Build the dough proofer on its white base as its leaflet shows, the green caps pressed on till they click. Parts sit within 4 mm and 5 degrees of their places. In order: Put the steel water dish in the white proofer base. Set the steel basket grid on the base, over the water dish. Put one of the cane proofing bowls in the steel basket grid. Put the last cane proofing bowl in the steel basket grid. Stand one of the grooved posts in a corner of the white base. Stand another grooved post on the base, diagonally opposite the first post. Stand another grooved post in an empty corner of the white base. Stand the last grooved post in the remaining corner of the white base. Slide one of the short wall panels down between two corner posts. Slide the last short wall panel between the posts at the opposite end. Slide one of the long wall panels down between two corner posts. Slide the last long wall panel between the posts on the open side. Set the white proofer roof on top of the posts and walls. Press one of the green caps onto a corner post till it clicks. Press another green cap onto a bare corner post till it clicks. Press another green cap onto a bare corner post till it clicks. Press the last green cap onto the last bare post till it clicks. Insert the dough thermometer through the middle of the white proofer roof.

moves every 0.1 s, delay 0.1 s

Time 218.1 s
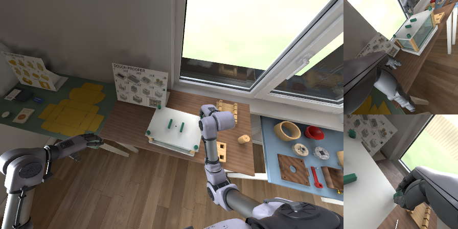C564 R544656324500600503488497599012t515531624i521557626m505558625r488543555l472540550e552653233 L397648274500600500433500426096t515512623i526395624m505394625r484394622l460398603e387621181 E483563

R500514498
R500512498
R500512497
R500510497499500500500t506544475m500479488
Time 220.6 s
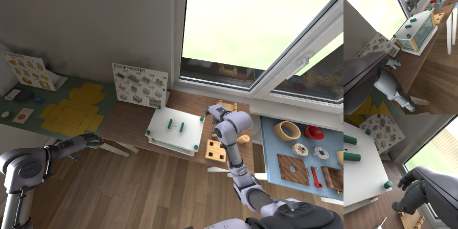C564 R557653321508599509458495591045t515517624i523576625m505577625r489541563l473539556e582651232 L397648274500600500432500426096t515512623i526395624m505394625r484394622l460398603e387621181 E483563

R531531486505468494500t500496500l500499502
R530534485505465494500i500502500l500499501
R526534487506465494500
R520532489506467495500
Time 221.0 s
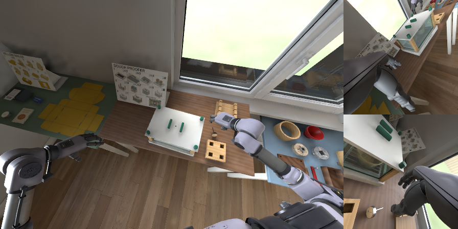C564 R569666315511597520421496562057t515511624i524583625m505583625r489540566l473538559e629620226 L397648274500600500432500426096t515512623i526395624m505394625r484394622l460398603e387621181 E483563

R513526492506474497500
R509520494505479497500
R507517495504482497500
R506519496503483497500
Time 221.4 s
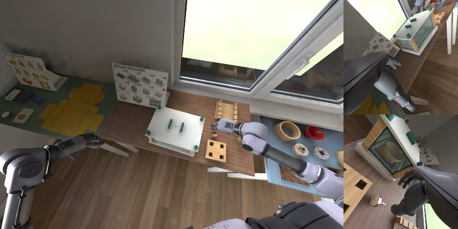C564 R574676313507595532404497529057t515511624i524583625m505583625r489540566l473537559e639603230 L397648274500600500433500426096t515512623i526395624m505394625r484394622l460398603e387621181 E483563

R505522497503486498500
R502525497502488499500
R501526497502489499500
R501527499502491499500
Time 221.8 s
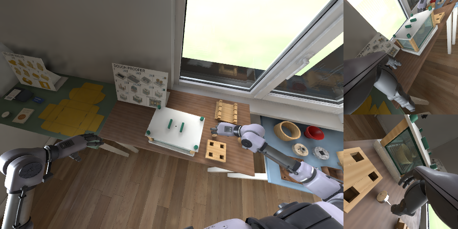C564 R576685312503593536401499510057t515511624i524583625m505583625r489540566l473537559e636609228 L397648274500600500433500426096t515512623i526395624m505394625r484394622l460398603e387621181 E483563

R501530499502494499500
R500527499
R499515499
hold
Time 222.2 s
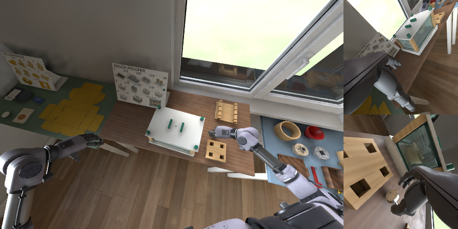C564 R576696311501592539400499503057t515511624i524583625m505583625r489540566l473537559e628622224 L397647274500600500433500426096t515512623i526395624m505394625r484394622l460398603e387621181 E483563

hold
hold
R501505501499499500500t500503500i500497500m500497500
R501510502t500506500i500495500m500495500
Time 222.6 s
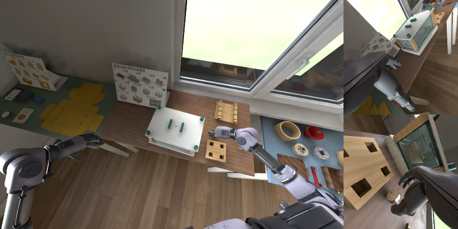C564 R576696311501592539400500503057t515511624i524583625m505583625r489540566l473537559e627624223 L397648274500600500433500426096t515512623i526395624m505394625r484394622l460398603e387621181 E483563

R500512502499499500500m500495500
R499512500t500505500i500495500m500495500
R500509500t500504500i500495500m500495500
R500505500t500504500i500495500m500495500
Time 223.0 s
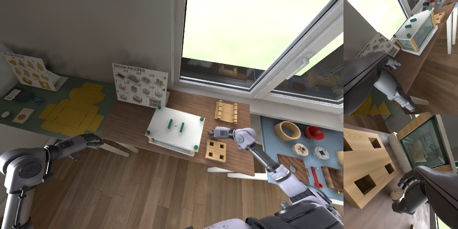C564 R576701312500593537400500502045t515517624i523577625m505577625r489540566l473537559e623628224 L397648274500600500433500426096t515512623i526395624m505394625r484394622l460398603e387621181 E483563

R501502500t500504500i500495500m500495500
Rt500504500i500495500m500495500
Rt500504500i500495500m500495500
Rt500503499i500499499m500498499
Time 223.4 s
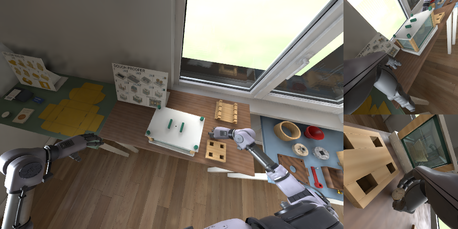C564 R576702312501593537400500502036t515520625i523571625m505571626r489540566l473537559e622629223 L397648274500600500433500426096t515512623i526395624m505394625r484394622l460398603e387621181 E483563

R500498500t501512498i500496499m500495498r500500498l500500499
R500488500t502520495i499492498m500492497r500500497l500500497
R500475500t502522495i499490498m500490497
R501467500i499489498m500489497r500500497
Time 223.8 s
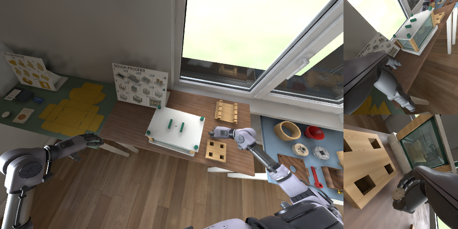C564 R576699312501593537400500502034t515522624i523571625m505571625r489540564l473538557e624627224 L397647274500600500433500426096t515512623i526395624m505394625r484394622l460398603e387621181 E483563

R500465501r500500497l500500498
R499461502499501501500l500500498
R498458505496504502500t501521494r500500497l500500498
R493453512489512505500l500501498
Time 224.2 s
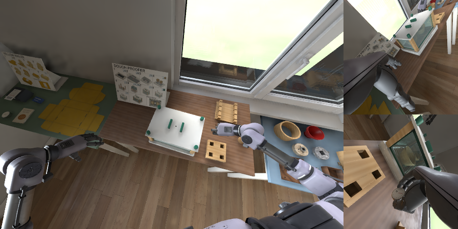C564 R576683312501593536400499503033t515522624i523570625m505570625r489540560l473537555e635611229 L397648274500600500433500426096t515512623i526395624m505394625r484394622l460398603e387621181 E483563

R486450520481520508500
R480449522477524510500m500489496r500501498l500501498
R475449520477526512500
R470453515478525513500
